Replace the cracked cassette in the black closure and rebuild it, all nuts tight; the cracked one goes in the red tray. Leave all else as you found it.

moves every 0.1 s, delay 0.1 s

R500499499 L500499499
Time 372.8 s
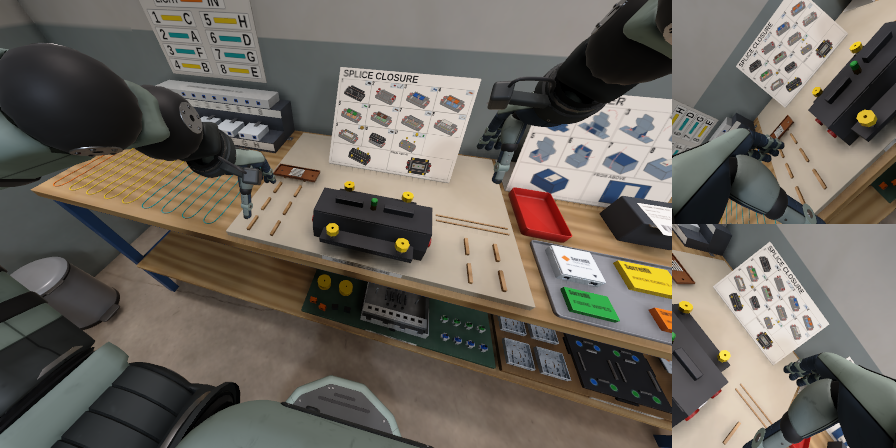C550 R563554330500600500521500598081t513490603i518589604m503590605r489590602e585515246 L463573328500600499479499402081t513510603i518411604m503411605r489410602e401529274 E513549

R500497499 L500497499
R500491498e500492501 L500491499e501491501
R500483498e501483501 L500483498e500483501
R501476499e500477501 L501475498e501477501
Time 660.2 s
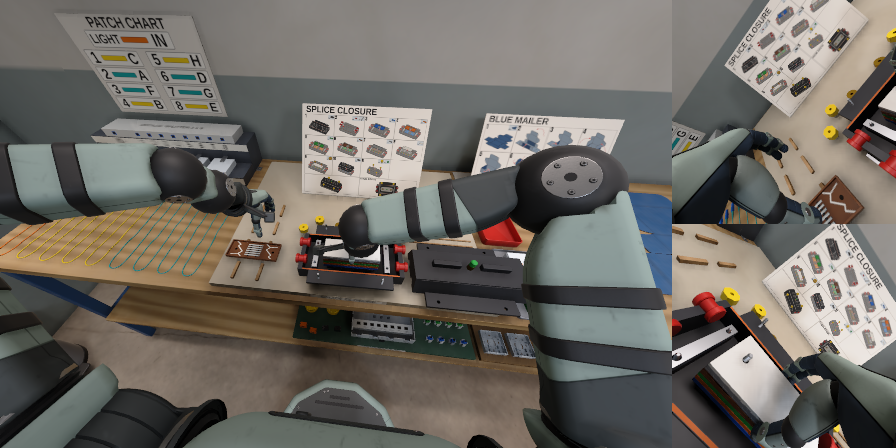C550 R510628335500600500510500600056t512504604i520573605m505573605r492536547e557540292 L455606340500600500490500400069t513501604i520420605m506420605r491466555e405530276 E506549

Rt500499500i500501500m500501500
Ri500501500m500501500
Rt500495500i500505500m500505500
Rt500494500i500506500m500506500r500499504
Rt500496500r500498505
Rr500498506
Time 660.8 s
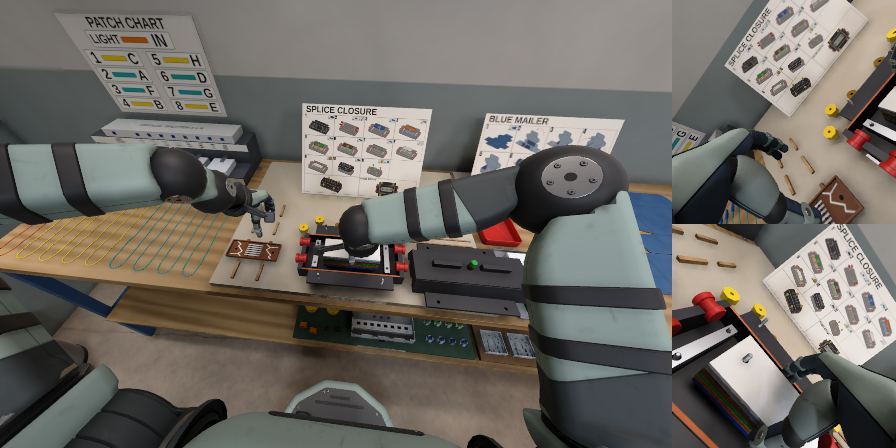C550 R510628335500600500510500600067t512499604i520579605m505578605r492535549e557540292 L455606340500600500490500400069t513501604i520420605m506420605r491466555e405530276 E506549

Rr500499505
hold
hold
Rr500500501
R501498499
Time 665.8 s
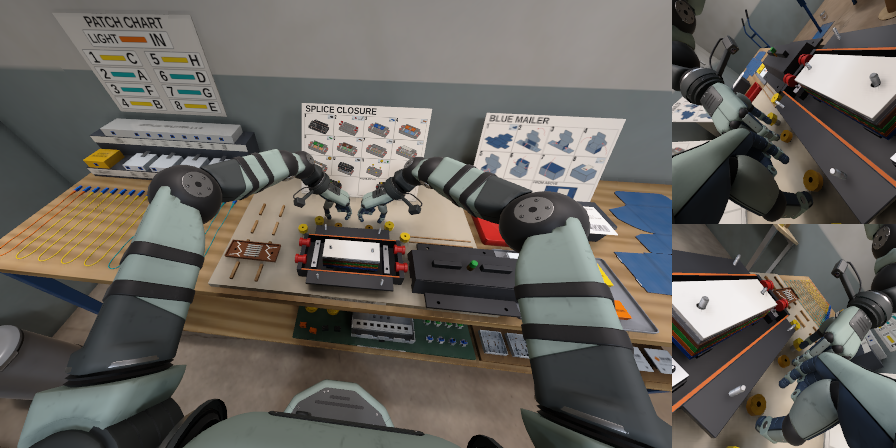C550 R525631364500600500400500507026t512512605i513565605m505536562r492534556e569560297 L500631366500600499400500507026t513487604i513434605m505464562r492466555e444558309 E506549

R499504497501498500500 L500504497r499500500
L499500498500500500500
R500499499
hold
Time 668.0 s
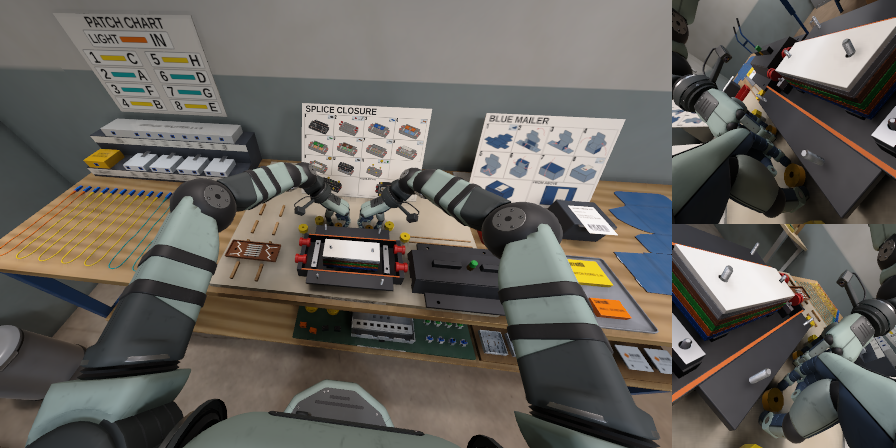C550 R525639364500600500400500503018t513518604i513561605m506536562r492534556e567566299 L500639366500600500401500513016t513481604i513440605m505464562r491466555e447565311 E506549

hold
Rt500502500i500498500 Lt500498500i500501500
Rt500506500i500494500 Lt500495500i500504500
hold
Rt500505500i500494500 Lt500496500i500504500
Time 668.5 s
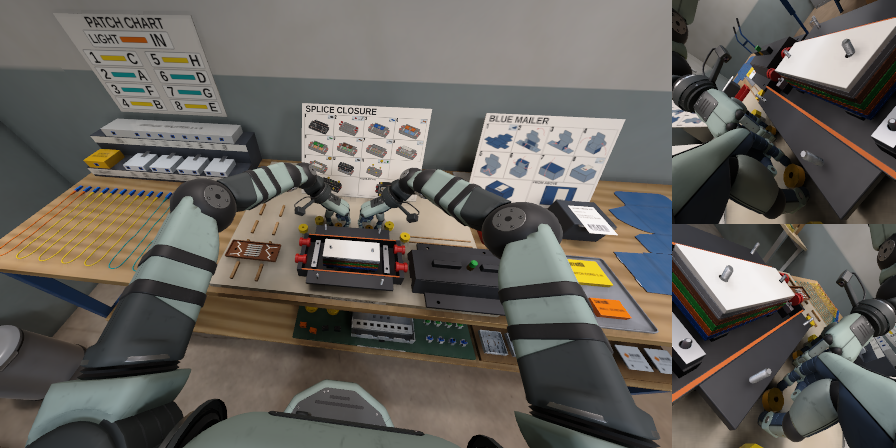C550 R525639364500600500400500503017t513519605i513560606m505536562r492534556e567567300 L500639366500600500401500513017t513481604i513439605m505463562r492466556e447565311 E506549

Rt500505500i500494500 Lt500497500i500503500
Lt500497500i500504500
Rt500504499i500494499r500500499 Lt500496500
Rt501509497i502490496m500500498r500500498 Lt499500500i499500500
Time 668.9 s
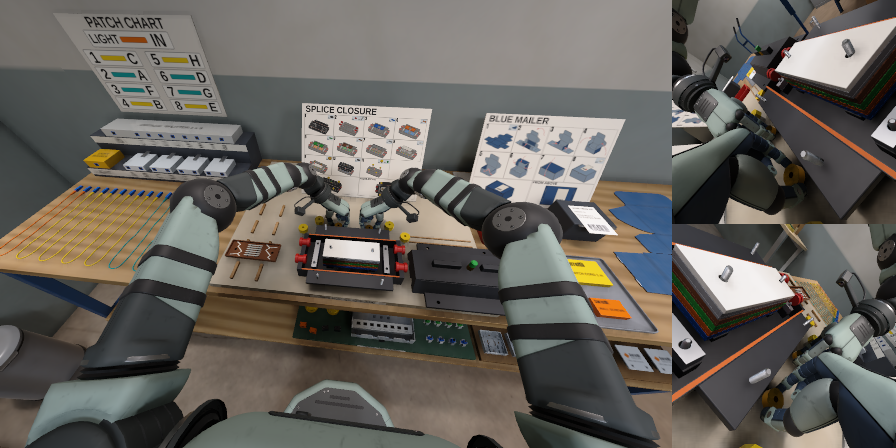C550 R525638364500600500400500503011t513523605i513556606m505536562r492534556e567567300 L500639366500600500401500513012t513477604i513443605m505463562r492466556e447565311 E506549

Rt501513496i502486495m500500497r500500497 Lt500495499i500504499m500500499r500500499
Ri502488496 Lt501491497i501509497m500500497r500500497
Rt501514496i502487496m500500497r500500498 Lt501488497i502512497
Rr500500498 Lt501489497m500500497
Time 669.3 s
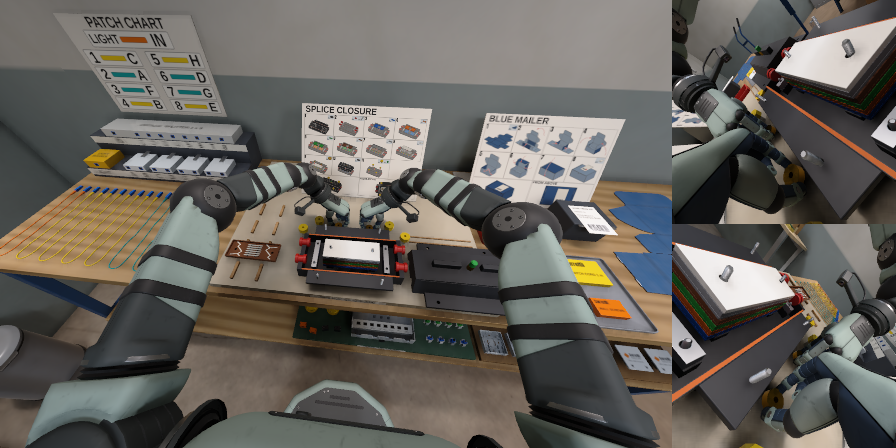C550 R525639364500600500400500503010t513523605i513554605m505536560r492534553e567567300 L500639366500600500401500513010t513476604i513444605m505463561r492466554e447565311 E506549

Rm500500497r500500498 Lt501489497m500500497r500500498
Lr500500498
Rm500500497r500500498 Li501511497m500500497r500500498
hold
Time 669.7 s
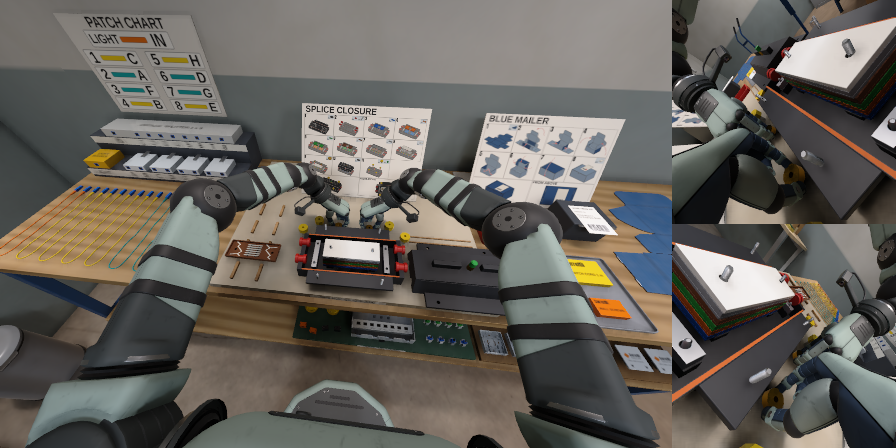C550 R525639364500600500400500503009t512523604i513554605m505536556r492534551e567567300 L500639366500600500401500513009t513476604i513445605m505463557r492466551e447565311 E506549

Lm500500498r500500498
Rm500501498r500501498 Lm500500498
R499498498 L500498499
R499494498 L500494499m500499498r500499498
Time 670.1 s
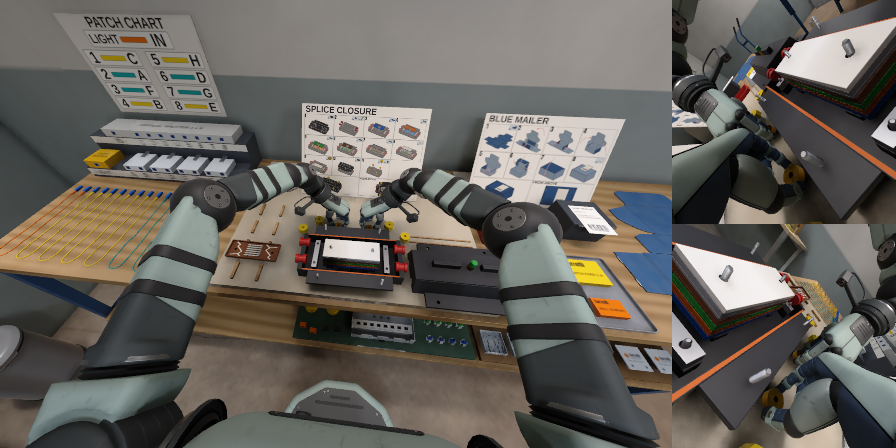C550 R525638364500600500400500503010t512523604i513554605m505537554r492534549e567567300 L500639366500600500401500513009t513476604i513445605m505463555r492466549e447565311 E506549

R500488497500499500500 L500488498
R500476495500497500500t502513496r500501499 L499476495500497500500
R500465492500495500500 L498464492500493500500
R499456487500491500500 L497455487500488500500r500499499
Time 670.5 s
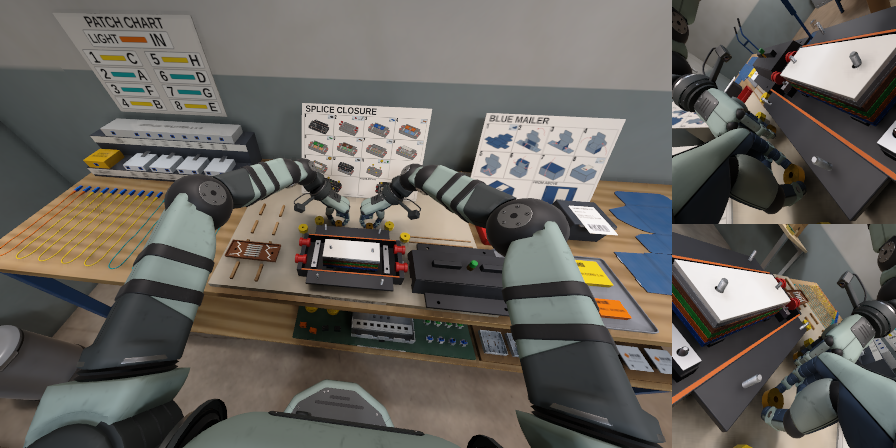C550 R524632363500600500400500500010t513523604i513554605m505538553r492535547e567560298 L500633365500600499400500510010t513476604i513445605m505462553r492465548e444558309 E506549

R499455481499489500500 L496454482500486500500e475464485
R498466470500488500500 L494464471500485500500e468468482
R498480460500488500500 L492479461500484500500
R497491451499487500500 L491490452500484500500
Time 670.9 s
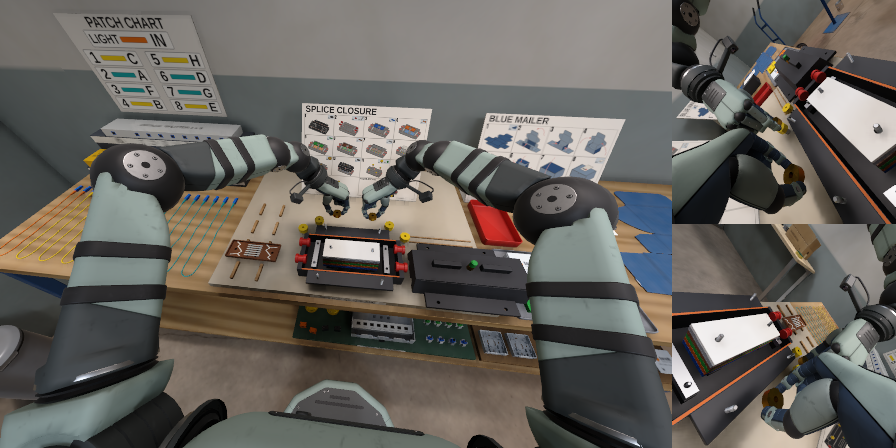C550 R524617356500600500401500487010t513523604i513554605m505538553r492536547e570551295 L499617359500600500400500492010t513476604i513445605m505462553r492464547e435546304 E506549

R497497449499488501500e520483485 L490496450500485500500
R498500457500490501500e517489488 L492499457500488500500
R499500469500493500500e511493492 L494500469500492500500
R499500484 L497500484499496500500
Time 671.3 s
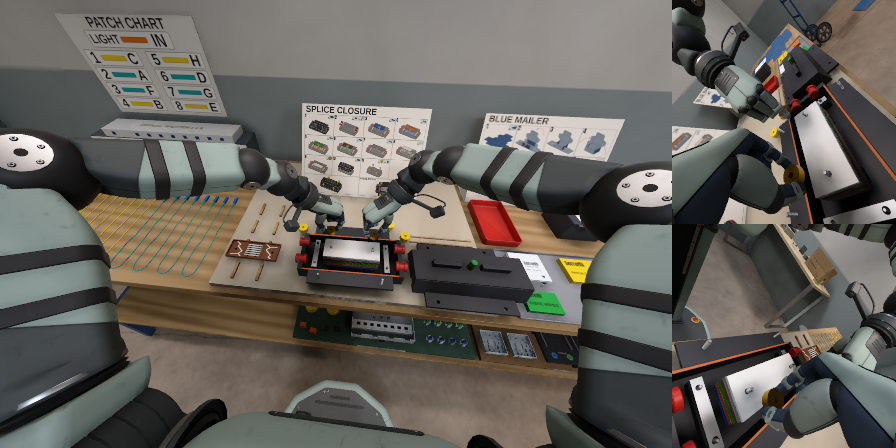C550 R523615337500600500405500470010t513523604i513554605m505538553r492536547e579542288 L495615340500600500404500471010t513476604i513445605m505462553r492464547e421537295 E506549

R499500494499499500500 L499500494
hold
hold
hold
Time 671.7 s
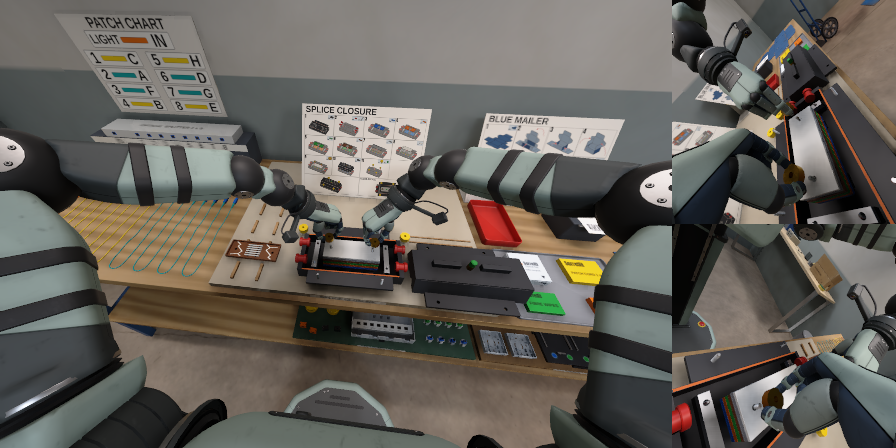C550 R523615333500600500405500467010t513523604i513554605m505538553r492536547e580541287 L494615336500600500406500467010t513476604i513445605m505462553r492464547e418537293 E506549

R500500499 L500501498
R500502499 L501503498
R500504499 L501505498
R500505499 L501505498
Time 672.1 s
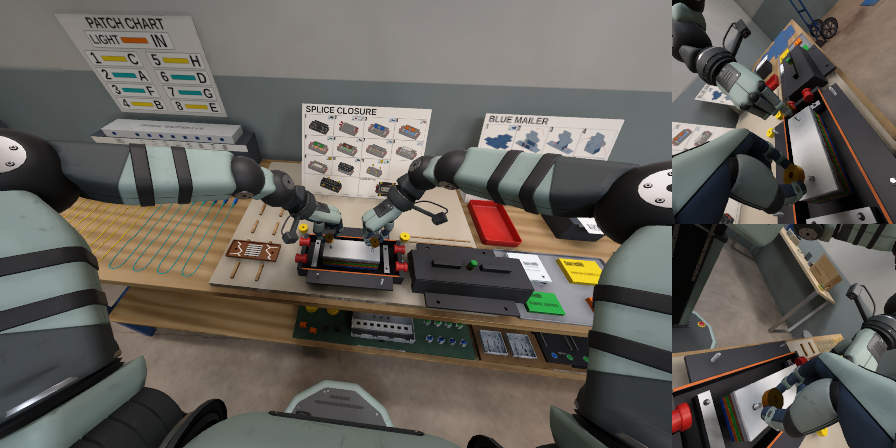C550 R523616334500600500405500467010t513523604i513554605m505538553r492536547e580541287 L494616336500600500405500467010t513476604i513445605m505462553r492464547e419537293 E506549

R500505499 L500505498
R500505499 L500504498
R500504499 L500504498t500489497i502512497
R501504499 L501505498
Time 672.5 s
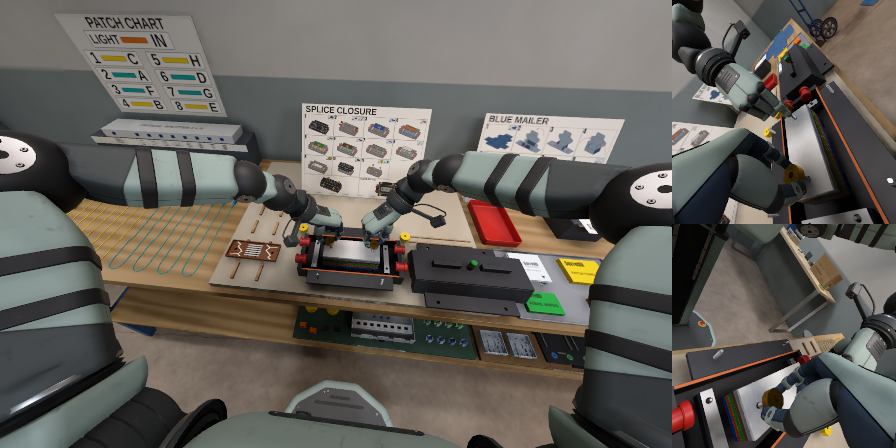C550 R523618333500600500405500467010t513523604i513554605m505538553r492536547e580542288 L495618335500600499405500467010t513476604i513445605m505462553r492464547e419538294 E506549

R500504499 L501504499
R499503499 L501503499
R499502499 L501502500
R499501499 L501502500
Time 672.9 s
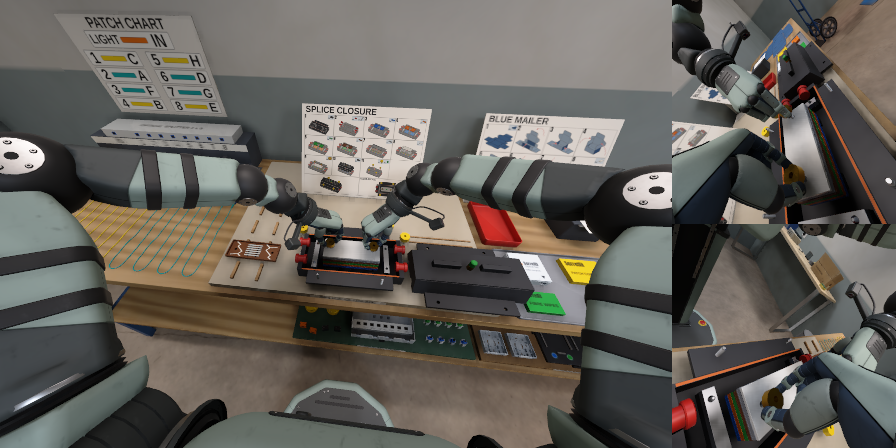C550 R523620334500600500405500467010t513523604i513554605m505538553r492536547e580543288 L495620335500600500405500467010t512476604i513445605m505462553r492464547e419539295 E506549

R499501499 L501502500
R499502499
R500502499 L500502499
R501503499 L499502498
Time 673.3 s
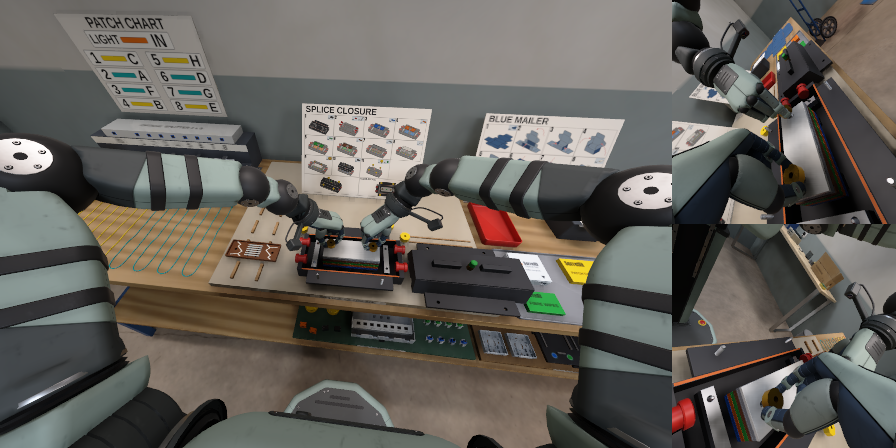C550 R522621334500600500405500467010t513523604i513554605m505538553r492536547e579543289 L495621336500600500405500467010t512476604i513445605m505462553r492464547e420539295 E506549

R501504499 L499504498
R500504498 L500504499
R500504498 L500504499
R500499499 L500499499
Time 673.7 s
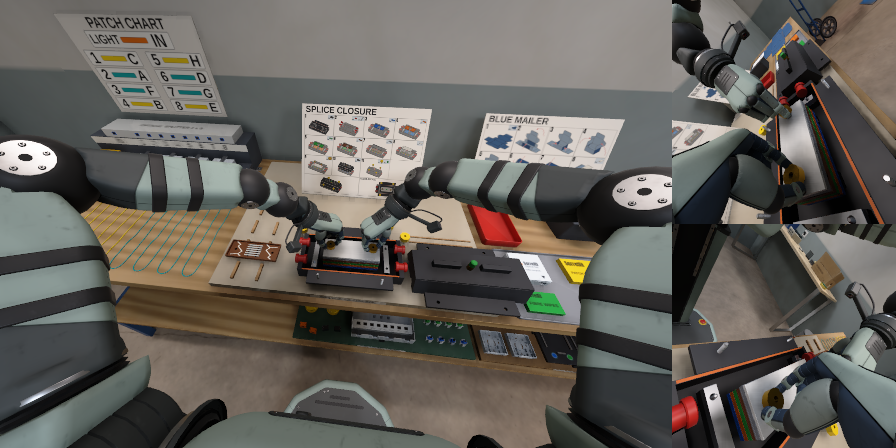C550 R523623334500600500405500467010t513523604i513554605m505538553r492536547e579544289 L495623335500600500405500468010t512476604i513445605m505462553r492464547e420540296 E506549

hold
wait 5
L500500499
L500501499
L500502499
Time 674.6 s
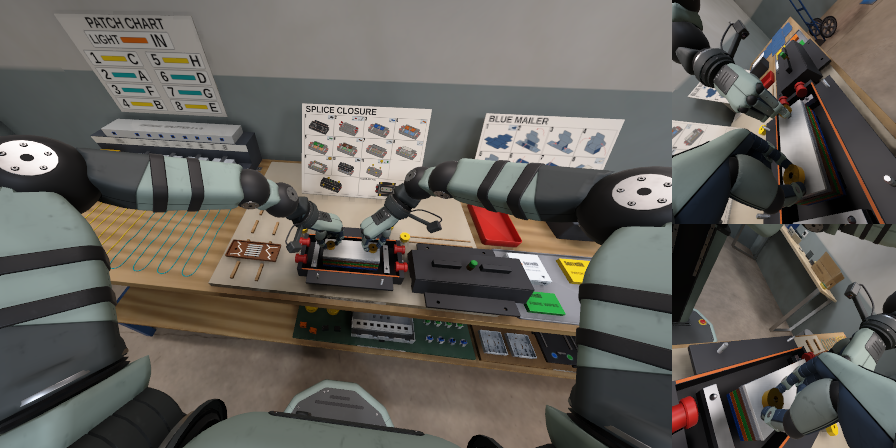C550 R523622334500600500405500467010t513523604i513554605m505538553r492536547e579544289 L495623335500600500405500467010t512476604i513445605m505462553r492464547e420540296 E506549

L500503499
L500499499
hold
hold
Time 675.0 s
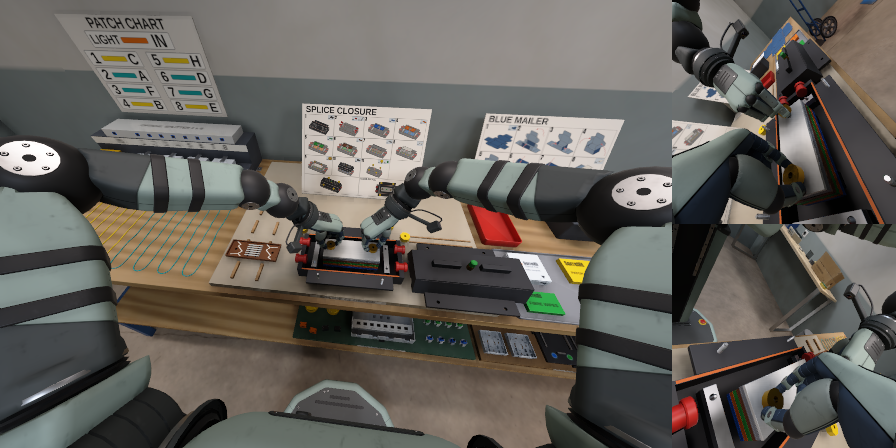C550 R523622334500600500405500467010t513523604i513554605m505538553r492536547e579544289 L495623336500600500405500467010t512476604i513445605m505462553r492464547e420540296 E506549

hold
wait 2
R501499498500502500500 L499499499500502500500
R501499498500506500500 L499499498500506500500
R501500498500520500500t503514496i501488496 L499500498501520501500
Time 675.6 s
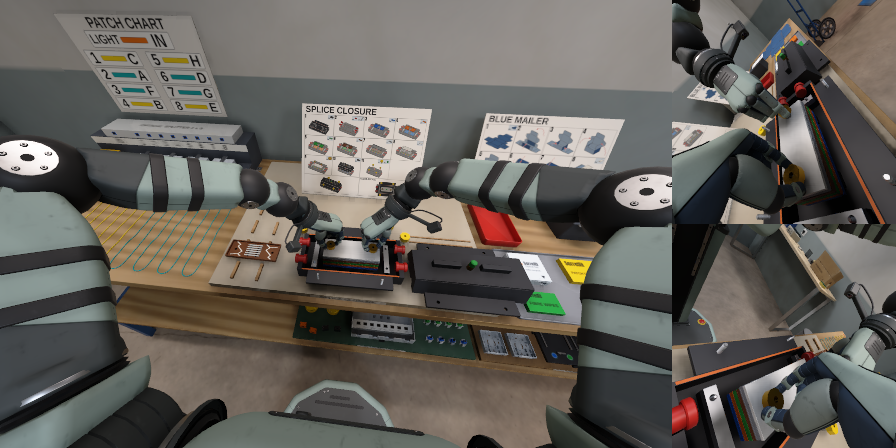C550 R523622334500600500405500469010t512523604i513554605m505538553r492536547e580544289 L495623335500600499405500469010t512476604i513445605m505462553r492464547e420540296 E506549

R501500499500534500500 L500500498501534501500
R501500498500544500500 L500500499500544500500
R501500498500548499500 L500500499499548500500
R500500498500549499500 L500500498500549500500
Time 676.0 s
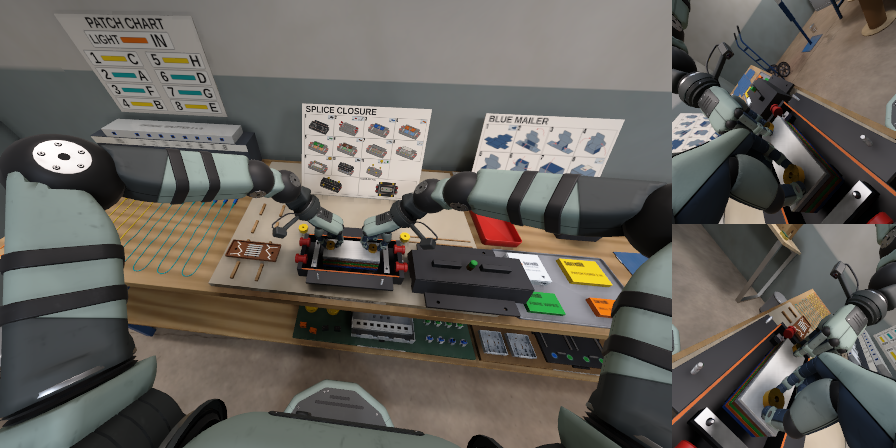C550 R523622334500600499404500528010t513524604i513554605m505538553r492536547e590543282 L495623335500600500404500528009t513475604i513445605m505462553r492464547e428542300 E506549

R500500498501549500500e504495494 L500500498500549500500
R500499498501550500500 L501500498500550501500
R500499498500550500500 L501500497500550501500
R499500498500549499500 L500501497500550500500
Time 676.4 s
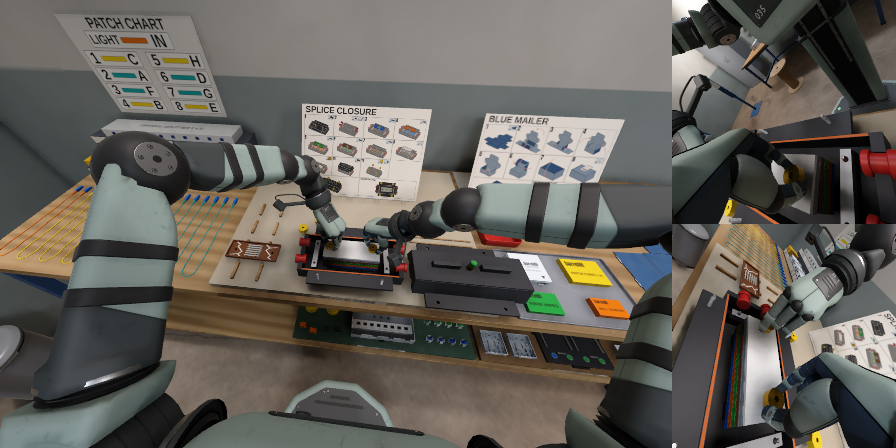C550 R523623333499600499446500584010t513524604i513555605m505538553r492536547e588539281 L495623335500600500446500584010t513476604i513446605m505462553r492464547e447543304 E506549

R499499498500548499500e452484513 L500501497500548500500
R499499499501543499500 L500500497500543500500
R499499499501535499500 L500500497500535501500
R499499499501520499500 L500501497500520501500
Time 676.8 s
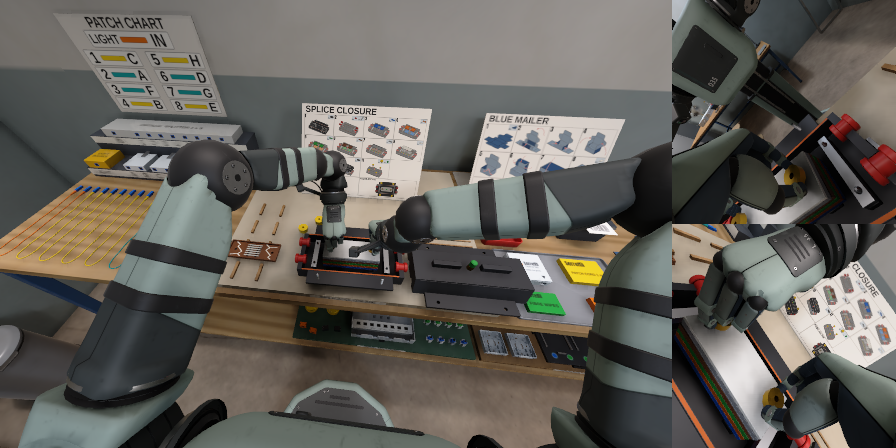C550 R523623333500600500498500600010t513524604i513554605m505538553r492536547e574533284 L495623335500600500499500600010t513477604i513446605m505462553r492464547e461545303 E506549

R499499499500508500500t501512497i502486496
hold
hold
L500500498
